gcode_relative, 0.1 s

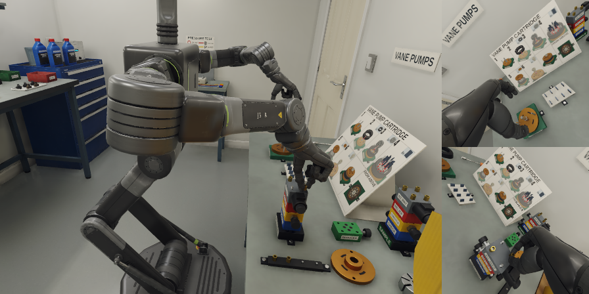R 421 -273 171, 0 0 -100, 91 41 0, 0, tips 15 38 124, 16 58 126, 7 45 63, -10 42 56, -22 42 51. L 413 189 247, 0 0 -100, -100 2 0, 72, tips 15 -3 125, 23 -90 126, 6 -91 126, -10 -40 66, -22 -39 59. Base. Camera 245 -865 530, -7 91 -41, 99 9 4

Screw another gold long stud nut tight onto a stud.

T1 G91 G1 X0.0 Y0.0 Z0.0 A0.1 B0.0 C-8.9 S0.0
T2 G91 G1 X0.0 Y0.0 Z0.0 A0.0 B0.0 C0.0 S72.6
